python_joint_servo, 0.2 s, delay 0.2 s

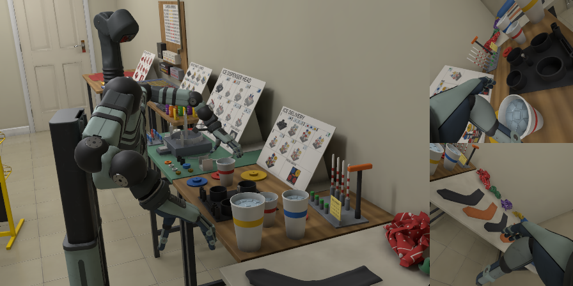R joints 170 40 -101 77 -79 -35 -33, 214 -642 325, 0 0 -100, 100 0 0, 81, tips 13 -10 103, 18 89 104, 3 90 105, -11 90 102. L joints 152 83 19 106 44 -16 -106, 439 380 137, 0 0 -100, -76 65 0, 81, tips 13 28 92, 18 -106 92, 3 -107 94, -11 -108 91. Torso joints 752. Base. Camera 186 -1502 813, 11 95 -31, 99 -13 -5
right.servo_j([2.959, 0.693, -1.755, 1.340, -1.371, -0.611, -0.578])
right.gripper.move(0.081)
right.move_thumb(0.013, -0.010, 0.103)
right.move_index(0.018, 0.089, 0.104)
right.move_middle(0.003, 0.090, 0.105)
right.move_ring(-0.011, 0.090, 0.102)
left.servo_j([2.660, 1.457, 0.329, 1.850, 0.770, -0.271, -1.845])
left.gripper.move(0.081)
left.move_thumb(0.013, 0.028, 0.092)
left.move_index(0.018, -0.106, 0.092)
left.move_middle(0.003, -0.107, 0.094)
left.move_ring(-0.011, -0.108, 0.091)
torso.move(0.752)
base.move(0.000, 0.000, 0.000)

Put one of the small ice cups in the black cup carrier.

left.servo_j([2.652, 1.460, 0.324, 1.841, 0.761, -0.272, -1.856])
left.move_thumb(0.013, 0.029, 0.092)
left.move_index(0.017, -0.107, 0.093)
